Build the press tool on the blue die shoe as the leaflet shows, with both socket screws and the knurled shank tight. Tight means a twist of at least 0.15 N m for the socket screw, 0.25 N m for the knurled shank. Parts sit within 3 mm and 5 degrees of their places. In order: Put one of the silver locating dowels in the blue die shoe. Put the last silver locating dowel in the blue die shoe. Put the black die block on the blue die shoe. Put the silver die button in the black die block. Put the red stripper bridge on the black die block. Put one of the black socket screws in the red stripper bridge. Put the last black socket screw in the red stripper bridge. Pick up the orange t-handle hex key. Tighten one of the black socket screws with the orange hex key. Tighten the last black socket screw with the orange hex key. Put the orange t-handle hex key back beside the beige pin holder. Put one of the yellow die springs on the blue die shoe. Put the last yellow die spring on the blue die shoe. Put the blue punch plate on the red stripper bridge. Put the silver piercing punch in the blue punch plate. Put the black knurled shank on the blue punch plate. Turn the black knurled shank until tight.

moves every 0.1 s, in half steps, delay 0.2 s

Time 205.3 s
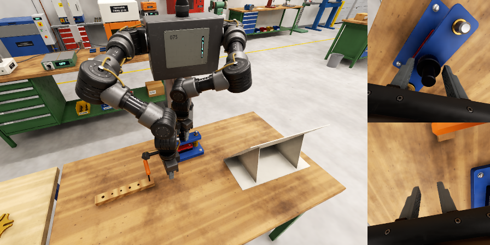C540 R488666354500600500463500593032e440560363 L501665411500600500585500447053e555573400

L500498500500380500500e500502500
L500500503500380500500e497498500
L502500499502380499500
L500500500502380499500e497494500
L500500500500378500500e500498500
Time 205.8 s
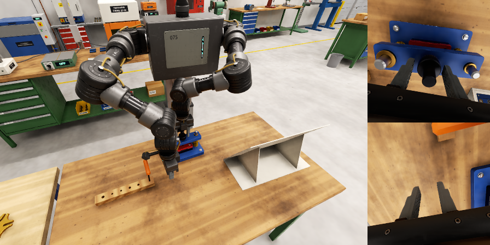C540 R488666354500600500463500593032e440560363 L501665411500600500589500546053e555573400

L500500500500380500500e497494500
L500500503500378500500e500500500
L500500500500380500500e500502500
L500500500500380500500e497496500
L500500500500380500500
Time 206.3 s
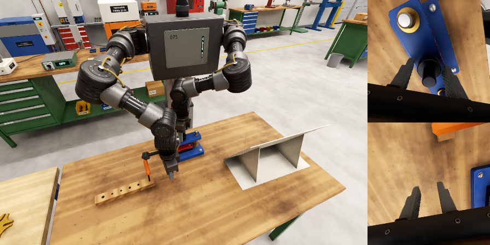C540 R488666354500600500463500593032e440560363 L501665411500600500504500600053e555573400

L500498500500382500500e504512502
L501500502501396502500e500500500
L501500502500418500500
L500500500500452500500
hold
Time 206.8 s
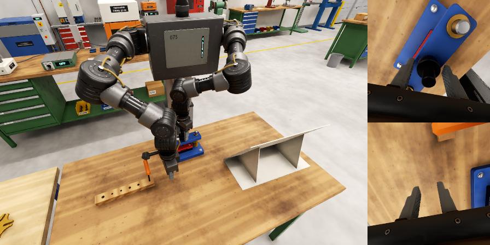C540 R488666354500600500463500593032e440560363 L501665411500600500423500563053e555573400

L500500500500496500500
hold
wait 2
L500498500500500500460
L500498500500500500460
L500500500500500500460
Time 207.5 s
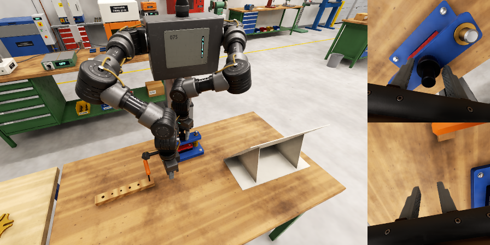C540 R488666354500600500463500593032e440560363 L501666411500600500417500556053e555574400

L500500500500500500460
hold
hold
L500500500500516500500
L500500500500544500500e496486498
L500500500500576500500
